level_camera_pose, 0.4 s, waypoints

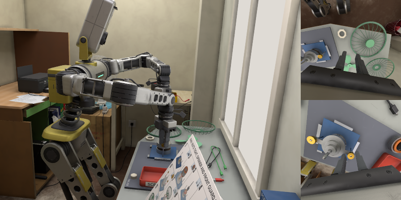R 84 491 1135, 0 100 0, 52 0 -85, 29. L 82 403 1414, 0 100 0, 48 0 88, 28. Base. Camera 579, 1 25 97, 100 -4 0
R521623534500600500552500415029 L521601603500600500548500588028 B500500500

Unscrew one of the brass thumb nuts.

R521623534500600500465500406029
